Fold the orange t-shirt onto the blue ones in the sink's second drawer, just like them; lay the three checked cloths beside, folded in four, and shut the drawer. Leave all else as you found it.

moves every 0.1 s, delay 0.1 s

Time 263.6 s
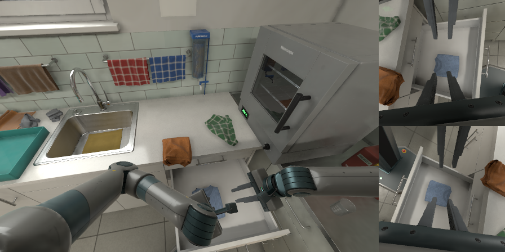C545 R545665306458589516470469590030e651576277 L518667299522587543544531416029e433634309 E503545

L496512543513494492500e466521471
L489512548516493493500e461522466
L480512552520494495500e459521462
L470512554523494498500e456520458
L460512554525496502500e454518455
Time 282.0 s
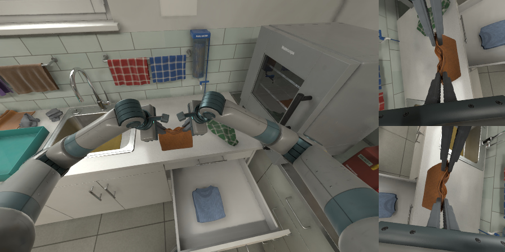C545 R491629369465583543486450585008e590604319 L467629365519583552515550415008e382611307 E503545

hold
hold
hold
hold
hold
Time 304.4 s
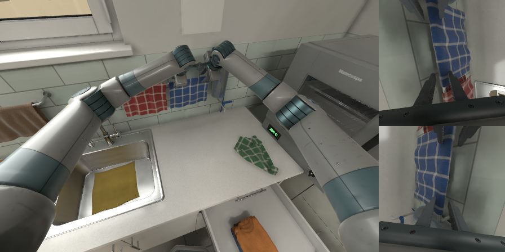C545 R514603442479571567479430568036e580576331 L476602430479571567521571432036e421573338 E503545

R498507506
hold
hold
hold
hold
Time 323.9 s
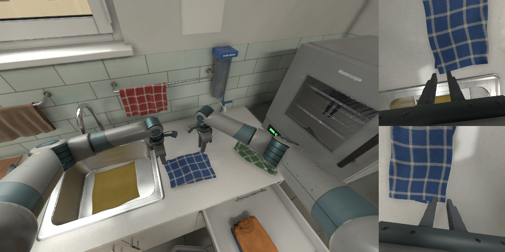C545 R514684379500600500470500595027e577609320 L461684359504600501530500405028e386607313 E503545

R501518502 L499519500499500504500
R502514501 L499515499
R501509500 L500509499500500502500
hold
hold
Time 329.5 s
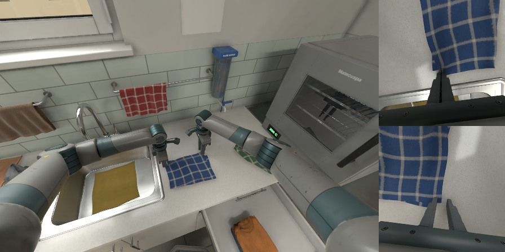C545 R515692381501600498470502595026e572611320 L461692356500600500530500405002e390611312 E503545

R501503499
R500503499
hold
R501503498
R501502498
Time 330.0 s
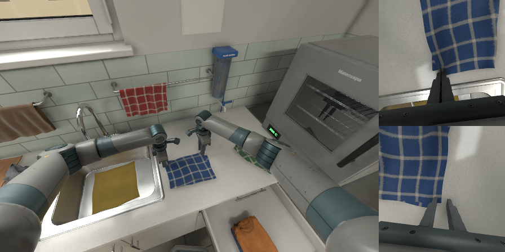C545 R515692381501600498470503595027e571612320 L461692357500600500530500405002e390611313 E503545

hold
hold
R501502498500500500496
R501502497
R501502496500500500492
R502502495
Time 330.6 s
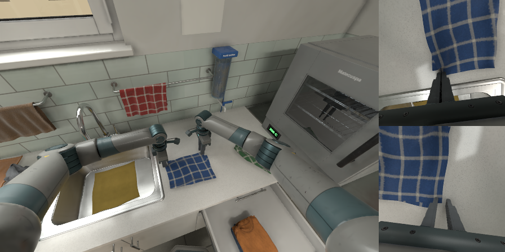C545 R515692381501600498470503595022e571612320 L461692357500600500530500405002e390611313 E503545

R502501495500500500495
R502502494
R502502494500500500495
R503502494
R503502494
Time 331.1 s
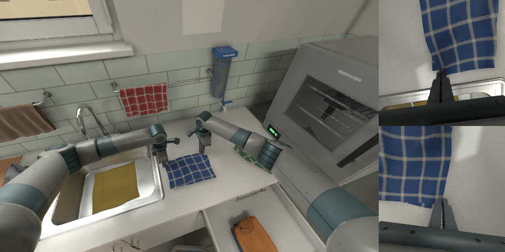C545 R515692379501600498470502595004e573612319 L462692357500600500530500405002e390611313 E503545

R503502494
R503501495
R503502496
R502502497500500500495
hold
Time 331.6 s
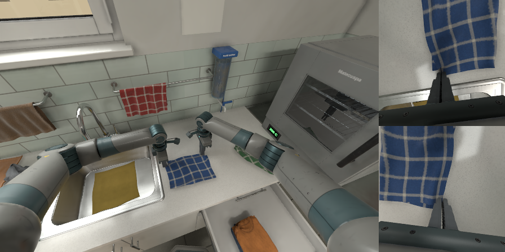C545 R515692378501600498470502595004e574613319 L461692357500600500530500405002e390611313 E503545

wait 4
R501499499
R501495499501501500510
R501490499502501500508
R501485499502501500518
R501482498
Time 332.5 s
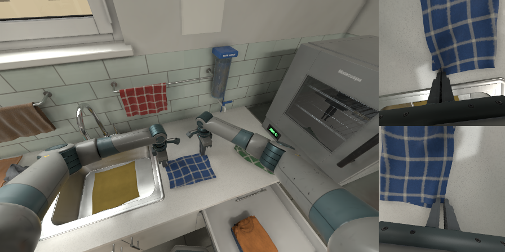C545 R516691377501600498470502595006e575613318 L461692356500600500530500405002e390611312 E503545

R501481496501500500519
R501484495
R500487495
R500492496
hold
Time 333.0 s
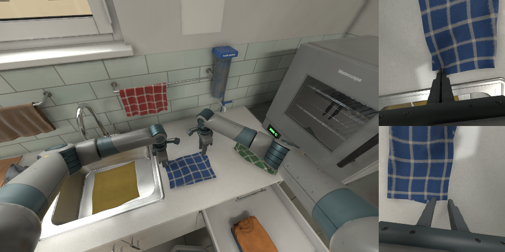C545 R516685377501600500470500596034e578611319 L461692356500600500530500405002e390611312 E503545

hold
hold
R499502500500500500497
R498506502500500500493
R495512504
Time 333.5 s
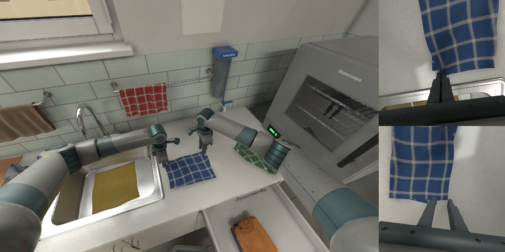C545 R516684376501600500470500596031e578611319 L461692356500600500530500405002e390611312 E503545

R494516506500499501500
R494516506
R496514505
R497508502
R498504501500500500497
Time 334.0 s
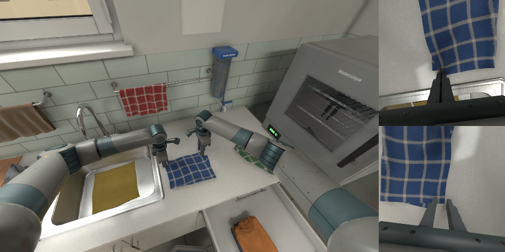C545 R514690378500600499470501595027e574612319 L462692356500600500530500405002e390611312 E503545

hold
hold
R501499499
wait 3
R501500499
R501501499
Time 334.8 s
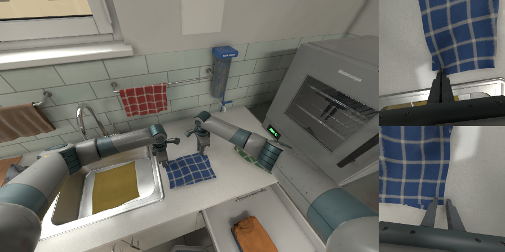C545 R513691379500600499470501595024e573612319 L461692356500600500530500405002e390611312 E503545

R501502499
R500503499
R500503499
R500504499
R500504499
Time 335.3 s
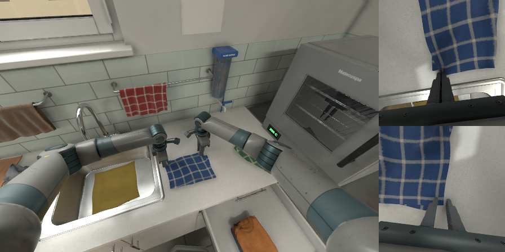C545 R513692379500600499470501595024e572613319 L461692356500600500530500405002e390611312 E503545

hold
R501503499
hold
hold
R501503498501500501495
R501502497
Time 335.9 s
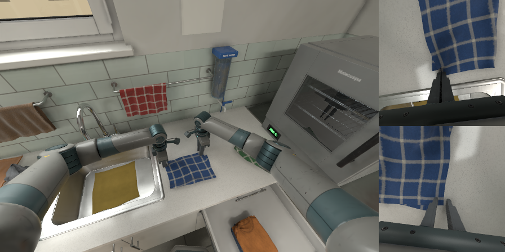C545 R513692379500600499470501595024e572613319 L461692357500600500530500405002e390611313 E503545

R501502496501500501495
R501502495
R502502495500500500495
R502502494
R502502494500500500497
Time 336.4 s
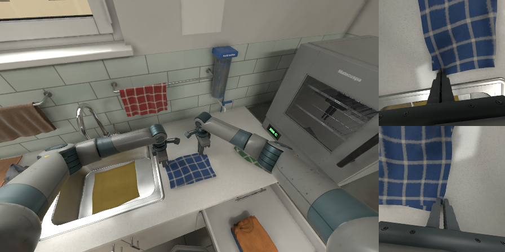C545 R513692378500600500470500595009e573613319 L461692357500600500530500405002e390611313 E503545

R502502494
R502503494
hold
R501502495
R501503496
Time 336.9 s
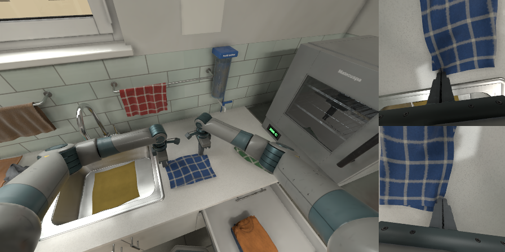C545 R514692377500600500470500595001e575614318 L461692357500600500530500405002e390611313 E503545

hold
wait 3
R501500497 L500499499
R502496496 L500495498
R502491495 L501490497
R503485494 L501485497
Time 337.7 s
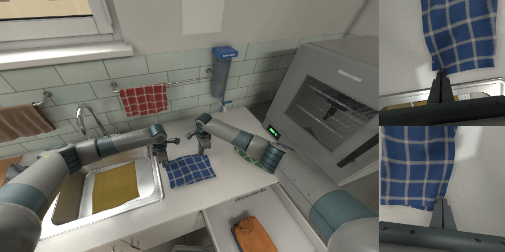C545 R514692376500600500470500595001e575614318 L461692356500600500530500405002e390611312 E503545

R503483495500501500495 L502484497
R502486495 L501486497
R501491496 L501491497
hold
hold
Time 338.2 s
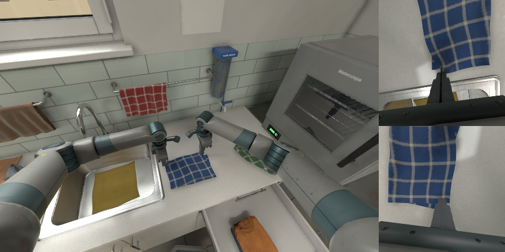C545 R514687375500600500470500596000e578613318 L462687355500600500530500405002e389609313 E503545

hold
hold
hold
R501499499500504500500
R501499499500508500510
R500499500500515500508
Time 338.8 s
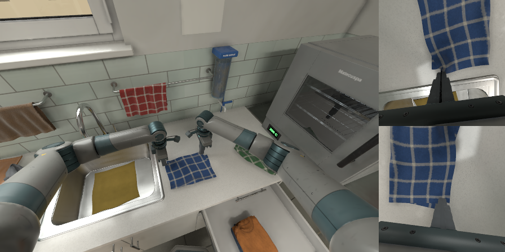C545 R514687375500600499471500596000e578613318 L462687355500600500530500405002e389609313 E503545

R500498500500520500500
R499498500500524500504
R500498500500525500507
R499498500501525500500
R500498501501526499503
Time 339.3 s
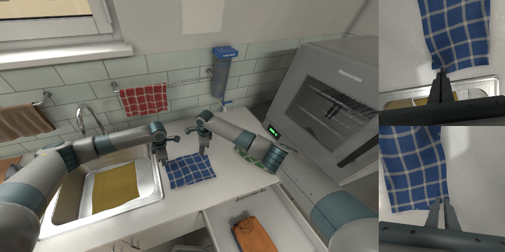C545 R514687375500600499497501600013e577614317 L462687355500600500530500405002e389609313 E503545

R500498500500526499500
R500498500500526500504
R500498500500526500500
R499498500501526500504
R499498500501526500500
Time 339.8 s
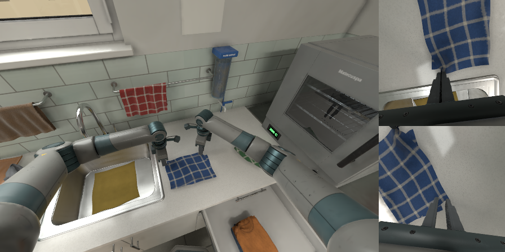C545 R514686375500600500532500595020e575617316 L462687355500600500530500405002e389609313 E503545

R499498500500525500503
R500498500500525500500
R500498500500525500504
R500498500500526500500
R500498500500526500504
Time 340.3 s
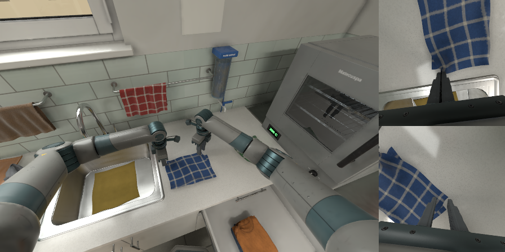C545 R513686376500600500563500578031e573619314 L462687355500600500530500405002e389609313 E503545

R500498500500526500500
R499498500501526500503
R499498500501526500500
R500498500500525500500e493501500
R500498500500521500500
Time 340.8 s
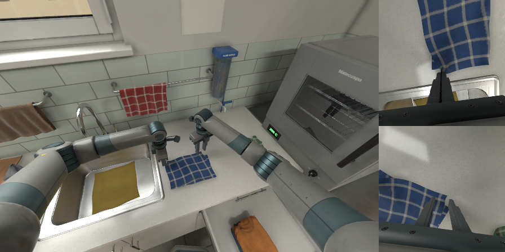C545 R513685377500600500586500551038e571621313 L462687355500600500530500405002e389609313 E503545

R501498500500517500500
R501498500500511500500
R501499499500506500503
hold
hold
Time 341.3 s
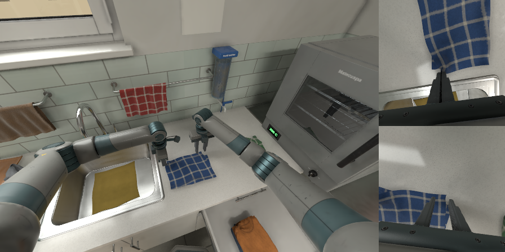C545 R513685377500600500595500531041e569622313 L462687355500600500530500405002e389609313 E503545

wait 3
R500502499
R500505499
R500510500
R500513500
R500514500
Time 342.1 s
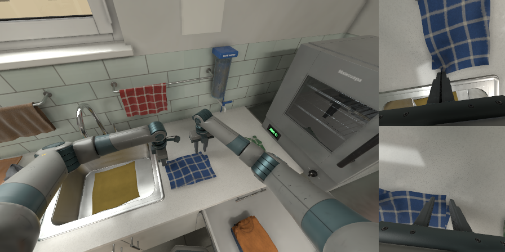C545 R513687377500600500595500530041e569622312 L462687355500600500530500405002e389609313 E503545

R500512500
R500507499501500500500
hold
hold
hold
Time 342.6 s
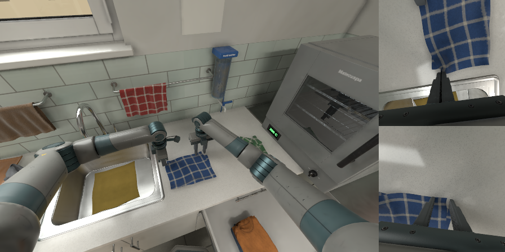C545 R513691377500600500595500530041e568624312 L462687355500600500530500405002e389609313 E503545

R501499499
R501500499
R501502499
R501503499
R500503499
R500503499
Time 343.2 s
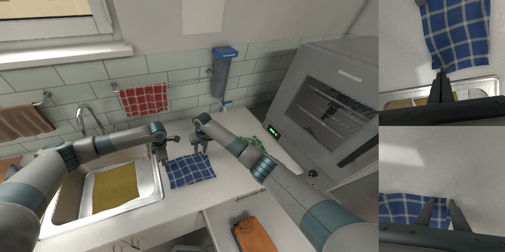C545 R513692377500600500595500530041e568624311 L462687355500600500530500405002e389609313 E503545

R501503499
R501503499
hold
hold
R501503499500500499492
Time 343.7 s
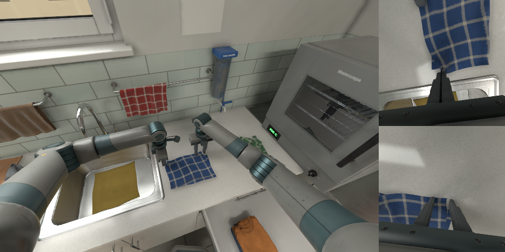C545 R512693378500600500595500530041e567624312 L462687356500600500530500405002e389609313 E503545

R499502498
R498502498500500499486
R497502497
R496502497500500500479
R495502496
R497502497500501500490
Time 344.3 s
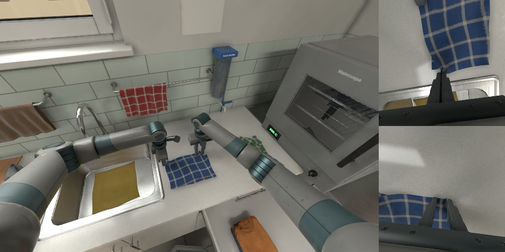C545 R511692378500600500595500531020e566624312 L462687355500600500530500405002e389609313 E503545

R496502496
R496502497500500499497
R495502496
R495502496
R495502496500500500500
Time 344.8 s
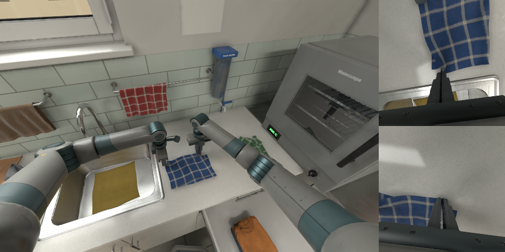C545 R510692377500600500595500530006e565624312 L462687355500600500530500405002e389609313 E503545

R496502497
R497502497
hold
hold
hold
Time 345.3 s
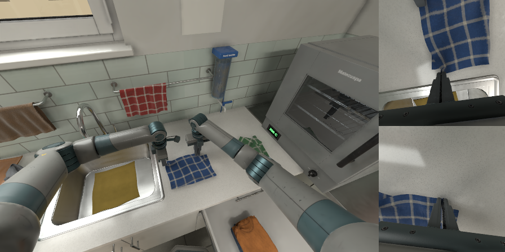C545 R508692376501600500595499530006e564624312 L462687355500600500530500405002e389609313 E503545

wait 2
R502497495501500501500 L502495497501500500500
R505492491 L504491495
R509483486502501501500 L506485491503501500500
R511475482503502501495 L508480488504502499500
R513470479504502501500 L508477486505502499500
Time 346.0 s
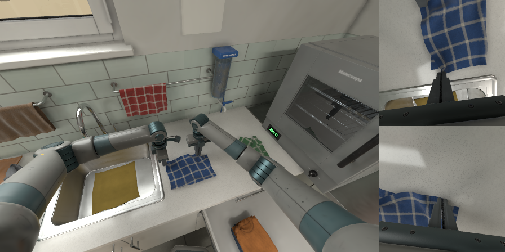C545 R510690374500600502596500530004e567625310 L463684354500600502530502404002e389609313 E503545

R513468477504502501500 L509476486505502498500
R514468478504502501500 L509476486504502498500
R514468478504502501500 L509476486504502498500
R513469478503502501500e526499494 L508477485504502499500
R513470476503502501500e531491499 L508477484505502499500
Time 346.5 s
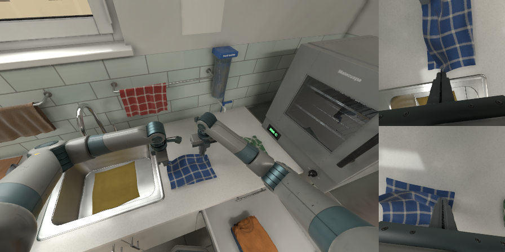C545 R514679367498600507596500527002e578628306 L466676349502600508527507404002e386607312 E503545

R512472473503502501500e536483503 L508478481505502498500
R510474470503502501500e538478505 L508479478505502498500
R509478467503502501500e538474506 L507481475504502498500
R508479465503502501500e536474506 L506482474504502497500
R508481464502501501500e532476504 L505483473504502497500
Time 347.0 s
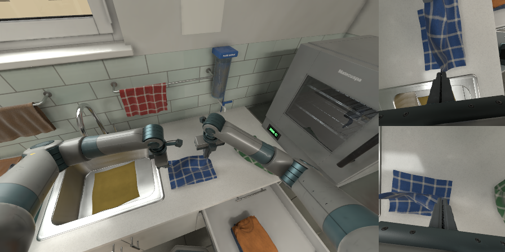C545 R519667355497599514597499524002e591622307 L469667341505599515525513404002e383606312 E503545

R507482464502501502500e529477503 L505484472504502497500
R507485463502502501500e524483500 L506486470504502498500
R507489463e521485499 L507490469
R507494466501502500500e517487499 L506494471502502499500
R506498473499502500500e513490499 L505498476500502500500
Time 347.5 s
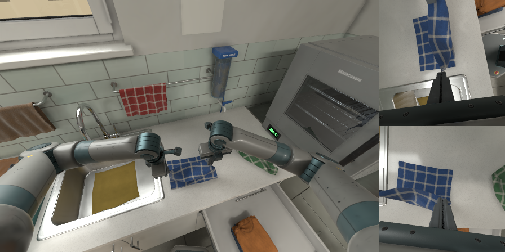C545 R521661342496598517598500522002e603614307 L471662330509598520523517404002e382607310 E503545

R503501487496502500500 L503501488496502499500
R500503502492501499500 L500503501492502499500
R496504516489500498500 L497504515490501499500
R494505526488500498500 L495505525489501499500
R493507531489500498500 L494506530489501499500
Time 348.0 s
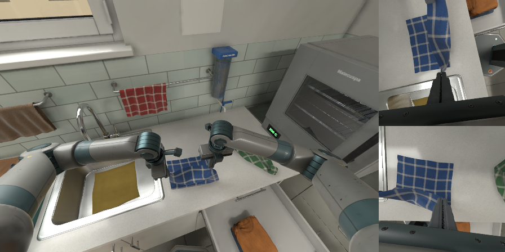C545 R522662339497599511598500520002e604611309 L472663328510599513521511403002e381607310 E503545

R493509532489500498500 L494509530489501499500
R494513530490500498500 L494513529489501500500
R494517529491500498500 L494517528490500501500
R494520529491500498500 L494520527490500502500
R495522528491500498500 L495522526490500502500
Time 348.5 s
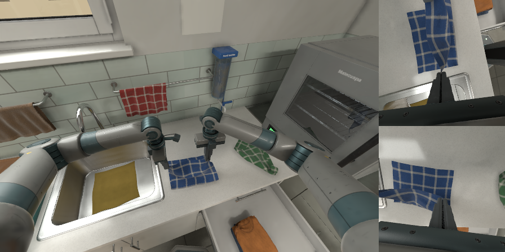C545 R519667352501600494598500520002e594609315 L469668341510599496520494402002e383604312 E503545

R495523527491500498500 L495523526490501502500
R496524526492500499500 L496524525490501502500
R496526524493500499500 L496525523491501502500
R496528523494500499500 L496526521492500502500
R496530521494500498500 L496527520493500502500
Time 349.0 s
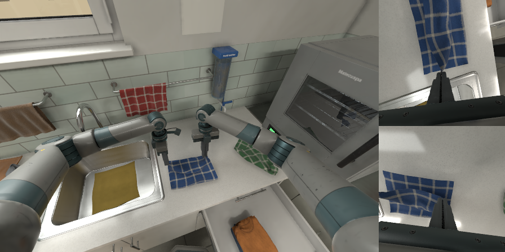C545 R517677363503598481598501520002e581608320 L467678351508598482519480404002e390606316 E503545

R496530520494500498500 L496527519494500502500
R497526517495500499500 L496524516495500502500
R498520513497500499500 L497519512496500501500
R499512507 L499512507
hold
